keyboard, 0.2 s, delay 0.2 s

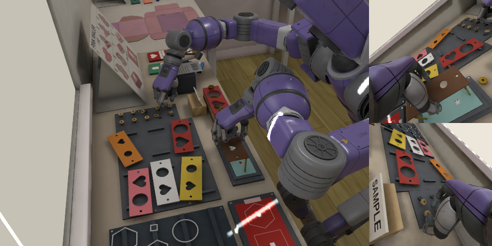R -101 700 965, -1 100 -2, -55 -2 -83, 9, tips 17 30 106, 18 64 107, 7 44 74, -10 40 66. L 83 640 702, 0 100 0, 98 0 20, 37, tips 15 -11 125, 15 -81 126, 6 -44 70, -10 -40 62. Base. Camera 717, -4 63 77, 100 7 0

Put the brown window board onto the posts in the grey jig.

R> f5 L> x15
